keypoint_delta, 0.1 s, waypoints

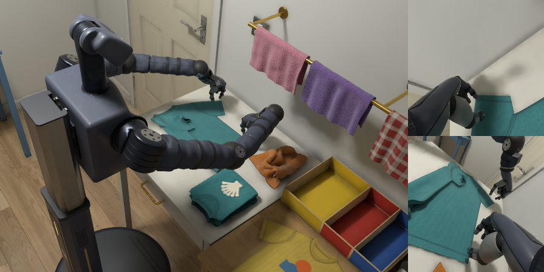R 254 1243 1315, 0 100 0, -56 0 83, 18, tips 15 24 124, 15 70 125, 6 43 74, -10 40 66, -21 40 59. L 129 1245 1562, -1 100 -1, -76 -1 -65, 17, tips 15 -24 124, 15 -68 125, 6 -44 74, -10 -40 66, -21 -39 59. Base. Camera 2095, 4 69 72, 100 -6 0

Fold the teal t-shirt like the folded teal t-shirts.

R500505503503499493498500501t500500500i500500500m499500500r500500500l500500500 L502504500500501499504500507t500500500i500500500m500500500r500500500l501500500 B500500500
